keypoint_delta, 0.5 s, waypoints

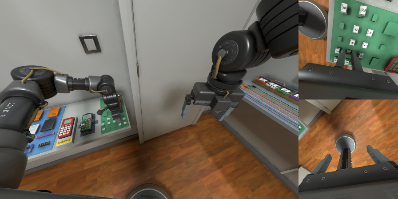R 180 275 208, 0 100 0, 100 0 -7, 110. L -208 571 401, 0 100 0, -34 0 94, 19. Camera 595, 0 69 72, 100 0 0

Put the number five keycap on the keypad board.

R500500500 L500494500505500487496500512
